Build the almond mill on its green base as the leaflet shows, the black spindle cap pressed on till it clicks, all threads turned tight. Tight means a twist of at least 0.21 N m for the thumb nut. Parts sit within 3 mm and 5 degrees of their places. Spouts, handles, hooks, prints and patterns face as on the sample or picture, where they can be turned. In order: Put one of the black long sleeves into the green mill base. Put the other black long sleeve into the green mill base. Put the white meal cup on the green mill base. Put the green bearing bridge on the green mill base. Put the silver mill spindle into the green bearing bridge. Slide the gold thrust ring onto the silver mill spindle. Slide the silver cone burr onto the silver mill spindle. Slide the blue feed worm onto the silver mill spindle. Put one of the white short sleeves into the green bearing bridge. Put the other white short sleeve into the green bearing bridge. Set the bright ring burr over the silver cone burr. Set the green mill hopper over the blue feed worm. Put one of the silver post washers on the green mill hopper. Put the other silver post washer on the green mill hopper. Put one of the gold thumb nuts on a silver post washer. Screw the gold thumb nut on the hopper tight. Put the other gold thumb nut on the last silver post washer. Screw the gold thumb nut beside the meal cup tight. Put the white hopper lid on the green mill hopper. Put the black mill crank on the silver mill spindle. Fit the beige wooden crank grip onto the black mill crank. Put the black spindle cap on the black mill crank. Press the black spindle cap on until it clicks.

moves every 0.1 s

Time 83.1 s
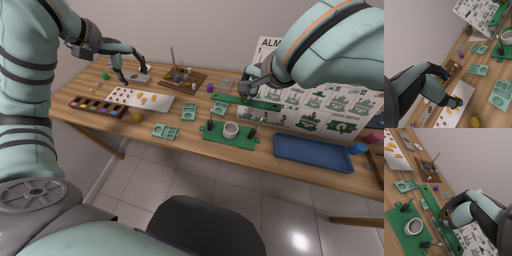C557 R535563315501600505497495600010t514529604i520551605m505552604e607528268 L456555335500600500440500420055t512495605i520427606m506427606e391560295 E517546

R497503500t501512496i499493497m500495498
R501500499500500501500
Rt501511497i499493498
hold
Rt501512496
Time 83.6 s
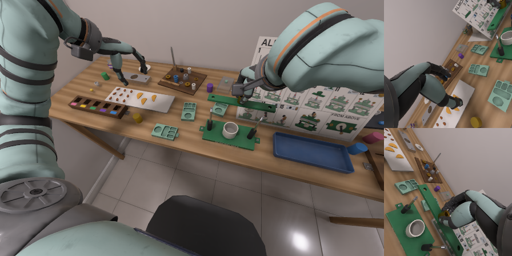C557 R533564316500600505497495600010t513528604i520551605m505552604e606529269 L456555335500600500440500420055t512495605i520427606m506427606e391560295 E517546

hold
Rt500510497i499494498m500496499
Rt500509497m500497499
Rt500508497i499495498
Rt500507498
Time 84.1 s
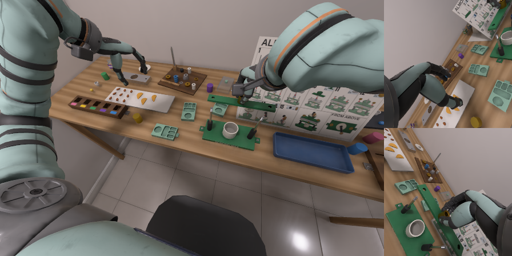C557 R534564316500600505497495600011t513528604i520551605m505552605e606529269 L456555335500600500440500420055t512495605i520427606m506427606e391560295 E517546

hold
Rt501508498
R500501498t501510497
R500509498m500496499
R500515498501499500500
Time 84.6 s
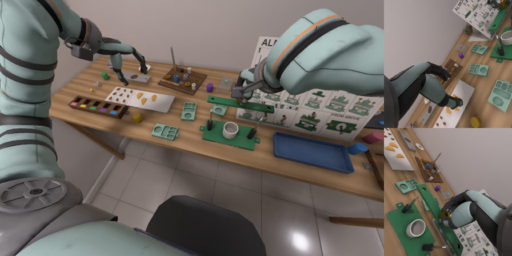C557 R533566316500600505497495600011t513528604i520551605m505552605e606530269 L456555335500600500440500420055t512495605i520427606m506427606e391560295 E517546

R500515498
R500511498
Rt501508497
R501500499
hold
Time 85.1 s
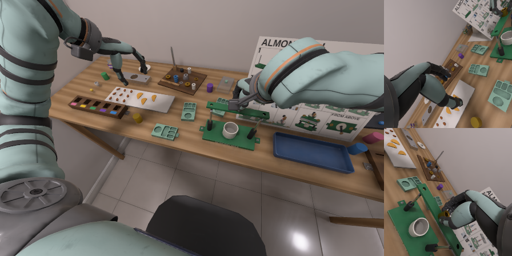C557 R533572316500600506496494600011t513528604i520551605m505552605e607534270 L456555335500600500440500420055t512495605i520427606m506427606e391560295 E517546

Rt501509497
R500498498t501511497i499494498m500495498
Rt502512496i499493498
R500500499m500494497
R501502499500500499500m500495497
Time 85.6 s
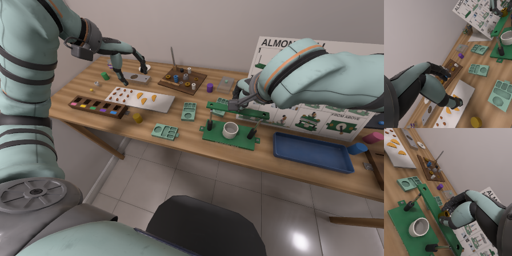C557 R533572316500600506496494600010t513529604i520551605m505552605e607534270 L456555335500600500440500420055t512495605i520427606m506427606e391560295 E517546

R501503499t501510497
R500504499
R500504498
R500504498
hold
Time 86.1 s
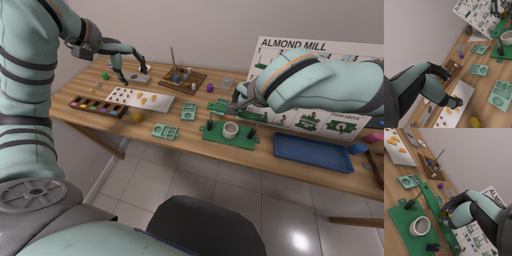C557 R533575316501600505496495600010t513528604i520550605m505552604e606536270 L456555335500600500440500420055t512495605i520427606m506427606e391560295 E517546

hold
hold
hold
hold
R501503499i498495498m501496499
R501507499
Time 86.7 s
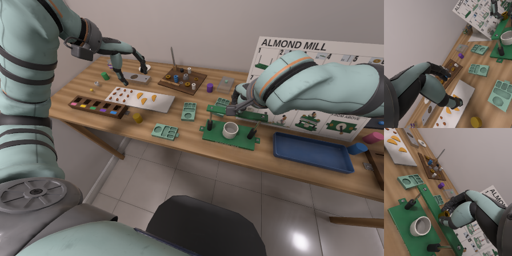C557 R533576316501600505496495600010t513528604i520550605m505552604e606537270 L456555335500600500440500420055t512495605i520427606m506427606e391560295 E517546

R501505499
R501501499
R500500498
hold
R500499498t501510497
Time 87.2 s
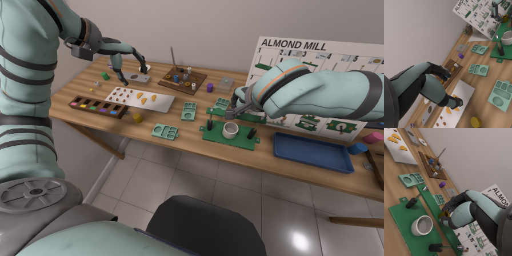C557 R533578316501600505496495600011t513528604i519551605m506552605e606538270 L456555335500600500440500420055t512495605i520427606m506427606e391560295 E517546

R501499497
R502500498
R502503499
R501512499e501515500
R500521498
